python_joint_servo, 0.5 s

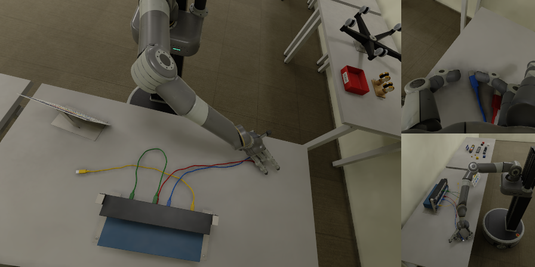R joints -5 85 55 86 -29 20 8, 442 591 13, -21 72 -67, 93 37 10, 29, tips 0 -27 157, 30 125 157, 0 25 160, -30 123 158. Torso joints 767. Base. Camera 801 164 820, -42 12 -90, -11 98 18
arm.servo_j([-0.087, 1.488, 0.965, 1.501, -0.504, 0.344, 0.133])
arm.gripper.move(0.029)
arm.move_thumb(0.000, -0.027, 0.157)
arm.move_index(0.030, 0.125, 0.157)
arm.move_middle(0.000, 0.025, 0.160)
arm.move_ring(-0.030, 0.123, 0.158)
torso.move(0.767)
base.move(0.000, 0.000, 0.000)

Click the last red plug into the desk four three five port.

arm.servo_j([-0.084, 1.454, 0.968, 1.511, -0.492, 0.367, 0.146])
arm.gripper.move(0.014)
arm.move_thumb(0.000, -0.020, 0.154)
arm.move_index(0.030, 0.118, 0.163)
arm.move_middle(0.000, 0.013, 0.155)
arm.move_ring(-0.030, 0.121, 0.161)
